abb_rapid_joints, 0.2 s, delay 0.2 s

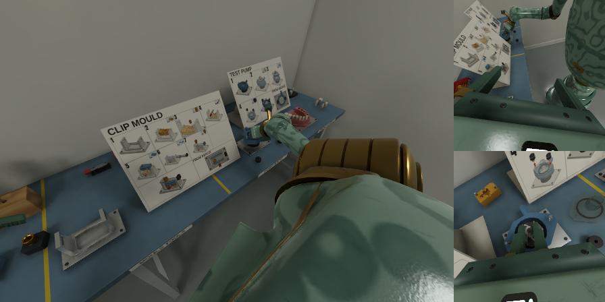R joints -20 39 40 103 50 -63 -144, 362 -661 69, 61 -43 -66, -59 -81 -1, 16. L joints 54 37 -38 111 -95 95 -98, 381 54 279, -29 -84 -46, -81 47 -35, 110. Torso joints 371. Base. Camera 101 -67 553, 42 -59 -69, -82 -58 0
T_ROB_R: MoveAbsJ [-20.5,38.9,39.7,103.2,49.8,-63.2,-143.7], vmax, fine, tool0;
T_ROB_R: g_MoveTo 16.3;
T_ROB_L: MoveAbsJ [54.4,36.5,-38.3,111.3,-95.4,95.2,-98.3], vmax, fine, tool0;
T_ROB_L: g_MoveTo 110.0;
Set_torso [371.2];
Set_base [0.0,0.0,0.0];

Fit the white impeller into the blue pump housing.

T_ROB_R: MoveAbsJ [-20.2,38.6,39.6,103.1,49.6,-63.2,-144.0], vmax, fine, tool0;
T_ROB_R: g_MoveTo 32.2;
T_ROB_L: MoveAbsJ [54.6,36.4,-38.3,111.3,-95.4,95.3,-98.2], vmax, fine, tool0;
Set_torso [370.4];
Set_base [0.0,-0.1,0.0];
